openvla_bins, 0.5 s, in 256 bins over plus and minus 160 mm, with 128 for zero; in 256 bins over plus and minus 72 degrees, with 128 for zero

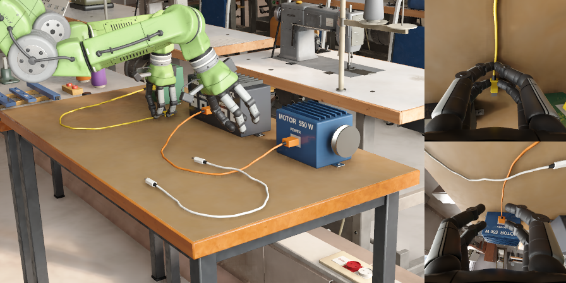R 65 -43 1551, 51 79 35, -45 -11 89, 34, tips 18 -25 146, 18 25 146, -18 26 147, -18 -25 147. L -151 -85 2048, -4 91 42, -55 -37 75, 0, tips 19 3 147, 18 -7 147, -18 -14 146, -18 11 145. Base. Camera 573, -3 -95 -31

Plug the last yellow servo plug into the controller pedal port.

128 128 128 128 128 128 67 128 128 128 128 128 128 128 128 128 128 128 128 128 114 124 128 128 128 0 128 128 128 128 128 128 128 128 128 128 128 128 128 128 128
